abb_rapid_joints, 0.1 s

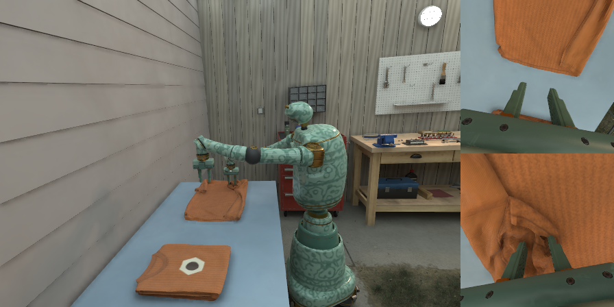R joints 67 28 -55 73 98 -120 -15, 583 -225 35, 0 0 -100, 100 2 0, 36. L joints 106 18 -80 38 129 -127 -25, 660 244 245, 0 1 -100, -100 0 0, 38. Torso joints 284. Base. Camera 317 1478 723, 15 -96 -25, -99 -13 -7
T_ROB_R: MoveAbsJ [67.2,27.9,-55.4,73.3,98.4,-120.2,-15.4], vmax, fine, tool0;
T_ROB_R: g_MoveTo 36.0;
T_ROB_L: MoveAbsJ [105.5,18.1,-80.2,38.0,128.9,-127.0,-25.0], vmax, fine, tool0;
T_ROB_L: g_MoveTo 37.7;
Set_torso [284.1];
Set_base [0.0,0.0,0.0];

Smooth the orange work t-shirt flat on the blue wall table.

T_ROB_R: MoveAbsJ [66.6,27.8,-55.2,72.9,97.3,-119.2,-16.3], vmax, fine, tool0;
Set_base [0.0,-0.1,0.0];
